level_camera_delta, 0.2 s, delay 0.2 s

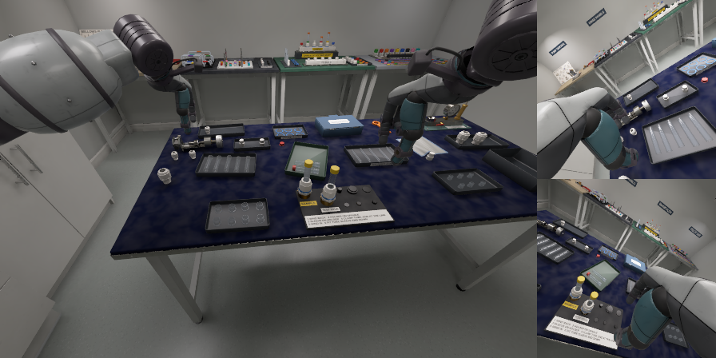R 267 239 393, 0 100 0, 7 0 100, 37, tips 22 18 153, 21 98 155, 9 55 93. L -253 289 617, -1 100 1, 17 1 -98, 55, tips 21 -20 153, 30 -96 155, 6 -96 154. Base. Head -1 40. Camera 496, 0 65 76, 100 0 0

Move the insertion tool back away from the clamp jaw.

done
